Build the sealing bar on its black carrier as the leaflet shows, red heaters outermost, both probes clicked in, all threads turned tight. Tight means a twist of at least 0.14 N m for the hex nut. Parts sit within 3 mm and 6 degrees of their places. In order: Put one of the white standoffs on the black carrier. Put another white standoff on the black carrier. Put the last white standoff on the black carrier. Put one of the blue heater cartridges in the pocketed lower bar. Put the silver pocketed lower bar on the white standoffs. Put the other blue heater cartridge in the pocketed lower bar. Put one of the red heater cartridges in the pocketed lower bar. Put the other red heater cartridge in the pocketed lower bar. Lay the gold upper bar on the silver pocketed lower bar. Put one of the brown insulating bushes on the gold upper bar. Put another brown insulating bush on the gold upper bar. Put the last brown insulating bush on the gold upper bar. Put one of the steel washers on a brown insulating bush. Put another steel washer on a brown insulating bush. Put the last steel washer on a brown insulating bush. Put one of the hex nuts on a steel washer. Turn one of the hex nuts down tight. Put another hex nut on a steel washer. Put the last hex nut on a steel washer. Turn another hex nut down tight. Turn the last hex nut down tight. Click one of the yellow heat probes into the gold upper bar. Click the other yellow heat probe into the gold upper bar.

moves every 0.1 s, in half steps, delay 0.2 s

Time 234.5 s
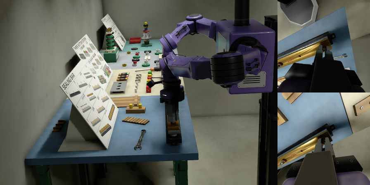C518 R528649703500600500548499588012e568583775 L523649596500600500431500427012e559580522

hold
L500500500500504500500
Le502508496
Re500506500
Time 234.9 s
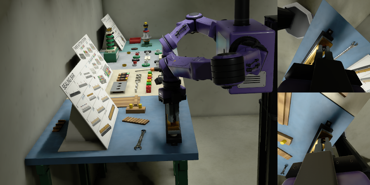C518 R528649703501600500581499558012e568582775 L523649596500600500407500463012e559580521

hold
hold
hold
R498500500500500502510 L500500500500500500510
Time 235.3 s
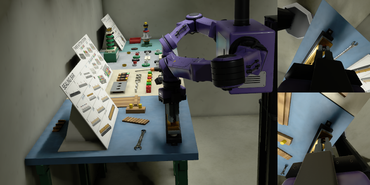C518 R528649703501600500581499558012e568583775 L523649596500600500407500464012e559582521

R498500500500500502508 L500500500500500500508
hold
hold
R502500500500492500500 L500500500500492500500
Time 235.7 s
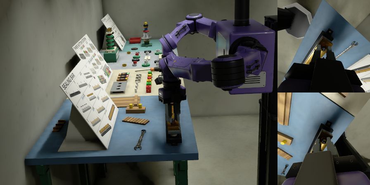C518 R527649703500600500581500558020e568582775 L523649596500600500407500464021e559582521

R502500500500454500500 L500500500500454500500
R500500500500412500500 L500500500500414500500
R500500502500386500500 L500498500500388500500
R500498502500380500500e504510504 L500498500500380500500
